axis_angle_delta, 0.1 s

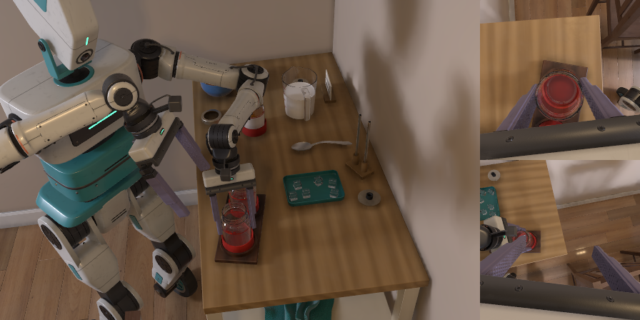R 518 -51 372, 38 18 -90, 43 -90 0, 128. L 486 92 89, 24 -20 -95, -63 -78 0, 79. Base. Camera 1151 -548 1163, -52 53 -67, 76 64 -8

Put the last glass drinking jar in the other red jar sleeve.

right position: 0.0 0.0 0.0
left position: 0.0 0.0 0.1; gripper: 10.0
base: 0.0 0.0 0.0
